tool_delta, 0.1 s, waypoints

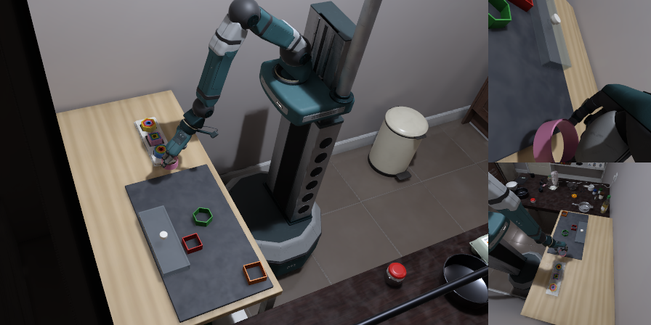R -103 1396 1269, -27 95 16, -53 -1 -85, 37, tips 15 10 124, 15 81 125, 7 44 69. Base. Camera 2287, 9 73 67, 99 -12 0

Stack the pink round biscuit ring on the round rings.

R435450528505499513486t500504500i499496499m500500500 B500500500
